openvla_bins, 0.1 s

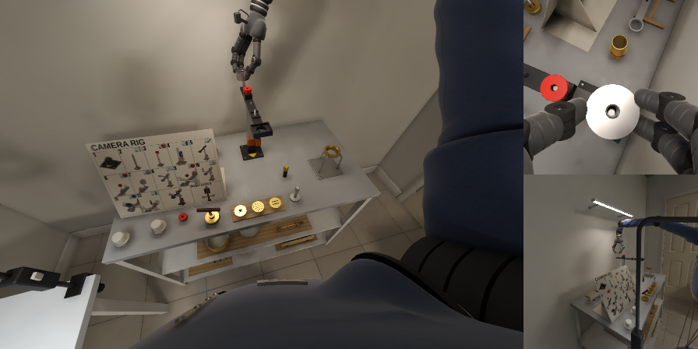R -73 -409 687, -34 75 57, -57 -64 51, 42, tips 0 -33 176, 15 32 178, -15 32 178. Base. Camera 659, 0 -62 -79

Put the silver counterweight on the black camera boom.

128 130 130 128 128 128 46 128 128 128 128 128 128 128 128 128 128 128 128
